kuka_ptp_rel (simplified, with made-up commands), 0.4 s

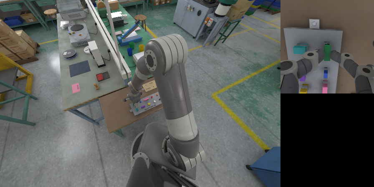R joints -45 38 7 122 -6 23 -2, 327 355 66, -5 5 -100, 70 71 0, 8, tips 0 -16 175, 30 95 176, 0 15 177, -30 95 176. Torso joints 831. Base. Head 20 60. Camera 2 180 883, 47 17 -87, 34 -94 0

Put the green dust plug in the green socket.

PTP_REL {A1 0.52, A2 0.60, A3 0.32, A4 0.76, A5 0.73, A6 -2.81, A7 0.33}
GRIP(0.0)
